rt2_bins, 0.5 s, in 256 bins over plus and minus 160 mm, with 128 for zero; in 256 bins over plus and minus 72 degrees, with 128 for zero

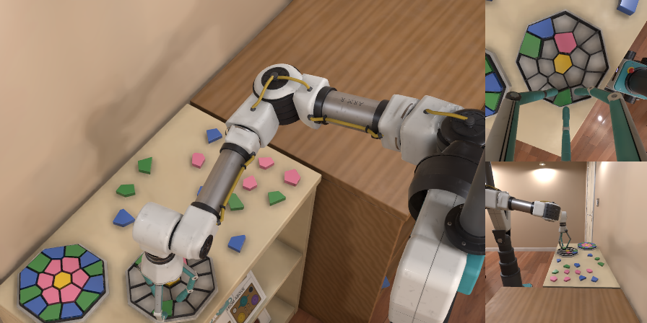R 498 98 39, 1 1 -100, -97 22 -1, 40, tips 0 -27 199, 23 13 199, -23 13 199. Base. Camera 54 676 1418, 26 -57 -78, -90 -43 1

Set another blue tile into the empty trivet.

0 105 43 130 128 129 97 196 128 128 128 128 128 128 128 128 128 128 128 128
